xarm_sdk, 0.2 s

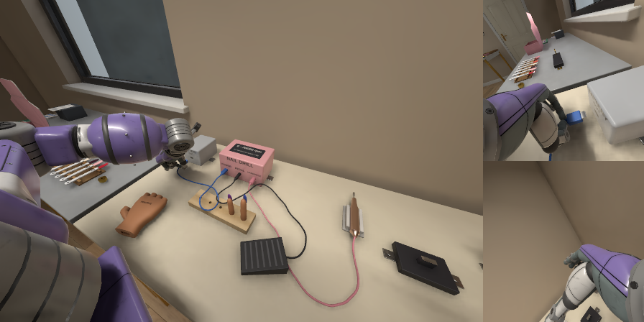R 433 -163 410, 53 73 -43, 81 -59 0, 96, tips 15 -12 123, 21 106 124, 4 106 125, -13 107 122. L 375 563 21, 26 8 -96, 41 -91 3, 0, tips 16 -37 107, 20 -51 108, 7 -44 63, -10 -43 56. Base. Head 43 36. Camera 182 60 404, 59 55 -58, 68 -73 0
right.set_servo_cartesian([433.4, -162.5, 409.9, 180.0, -64.3, 53.8])
right.set_gripper_position(850)
right.move_thumb(14.9, -12.0, 123.1)
right.move_index(21.1, 105.6, 124.2)
right.move_middle(3.9, 106.3, 125.3)
right.move_ring(-12.5, 106.7, 121.6)
left.set_servo_cartesian([374.6, 563.1, 21.2, 177.9, -15.8, 24.9])
left.set_gripper_position(0)
left.move_thumb(16.3, -36.7, 107.0)
left.move_index(19.6, -50.9, 108.3)
left.move_middle(6.9, -44.5, 62.7)
left.move_ring(-9.9, -42.9, 56.1)
base.move(0.0, 0.0, 0.0)
head.move(42.9, 35.8)

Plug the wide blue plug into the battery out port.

right.set_servo_cartesian([433.6, -162.6, 410.1, 179.9, -64.4, 53.8])
left.set_servo_cartesian([378.0, 562.1, 21.8, 179.5, -10.6, 26.0])
left.set_gripper_position(1)
left.move_thumb(19.2, -49.7, 100.0)
left.move_index(21.4, -39.9, 100.2)
left.move_ring(-9.9, -43.0, 56.7)
base.move(-0.1, 0.0, 0.0)
